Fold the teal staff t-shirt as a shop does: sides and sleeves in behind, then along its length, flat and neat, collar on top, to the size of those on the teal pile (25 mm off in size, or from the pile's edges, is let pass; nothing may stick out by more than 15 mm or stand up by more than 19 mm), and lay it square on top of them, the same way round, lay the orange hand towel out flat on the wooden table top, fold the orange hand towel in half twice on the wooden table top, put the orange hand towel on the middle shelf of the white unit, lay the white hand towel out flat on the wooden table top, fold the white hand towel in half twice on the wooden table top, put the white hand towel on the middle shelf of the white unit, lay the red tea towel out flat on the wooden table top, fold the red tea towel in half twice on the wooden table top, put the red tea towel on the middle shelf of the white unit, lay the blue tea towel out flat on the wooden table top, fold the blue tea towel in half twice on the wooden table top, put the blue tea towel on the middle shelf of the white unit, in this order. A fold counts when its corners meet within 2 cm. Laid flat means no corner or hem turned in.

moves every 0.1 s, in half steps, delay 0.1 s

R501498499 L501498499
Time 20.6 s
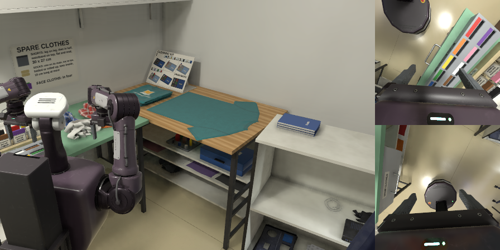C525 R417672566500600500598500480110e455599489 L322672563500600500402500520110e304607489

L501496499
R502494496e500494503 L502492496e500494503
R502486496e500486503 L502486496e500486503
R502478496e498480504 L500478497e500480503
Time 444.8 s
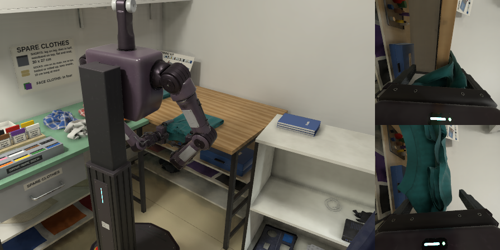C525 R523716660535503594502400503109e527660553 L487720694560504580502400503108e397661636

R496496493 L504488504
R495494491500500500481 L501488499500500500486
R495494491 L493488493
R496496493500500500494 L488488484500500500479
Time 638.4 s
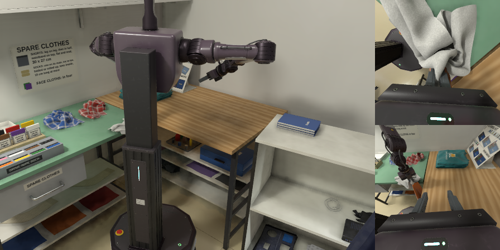C525 R526643699431554548556499583050e592577597 L440708695500600500506500600009e379595706

R424546487501496504500 L496488498
R426544486501496504505 L496488498
R426544483501494504500 L496488498
R426546483503496503504 L496488498
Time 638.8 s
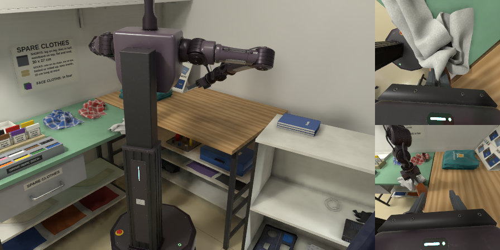C525 R510653696427551546553500585060e593588604 L439705695500600500506500600009e378594706

R429548483504498504500 L497486500
R427548482504500507503 L496484501
R429550480504500507500 L494482500
R430550479505500506504 L493478498
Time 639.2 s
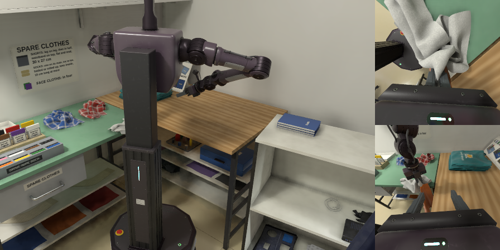C525 R494664693424546546552500586067e591601610 L439702695500600500506500600009e376592706

R432550478505500506500 L493476498
R432552475502500506504e475562523 L494474500e494480500
R431554473504500507500e472562522 L493472498
R432554475505500506503e465566515 L493472501
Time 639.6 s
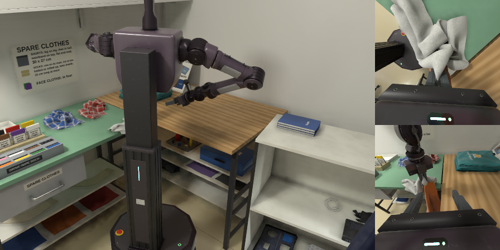C525 R477677688421540547551500586075e585615614 L437696695500600500506500600009e374588705

R432554472505500506500e460566509 L494472500
R439548474504500507500 L494472500
R453538477 L496476498
R470526484501502501500 L496484498
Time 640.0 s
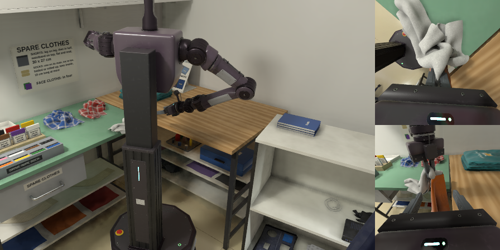C525 R465687683420535548551500586078e577627615 L436691695500600500506500600009e372585704

R486512491
R497502497501500501503
hold
hold
